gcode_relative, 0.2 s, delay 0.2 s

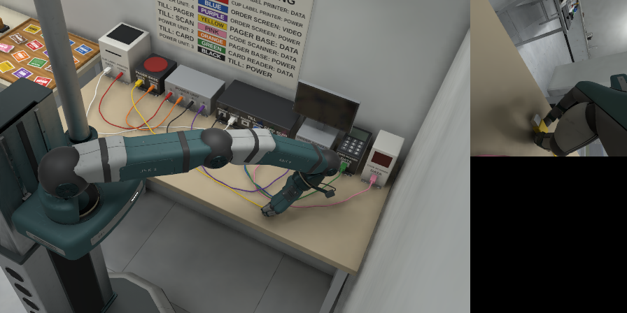R 430 371 865, -49 11 -86, -22 -98 1, 3, tips 15 34 124, 15 61 126, 6 43 72. Base. Camera 666 -475 2039, -26 62 -74, 89 45 6

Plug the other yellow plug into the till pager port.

G91 G1 X0.2 Y-0.2 Z9.2 A0.0 B0.0 C0.0 S0.0
M100 (index) 0.0 1.8 0.6
M100 (middle) 0.0 0.1 -1.6
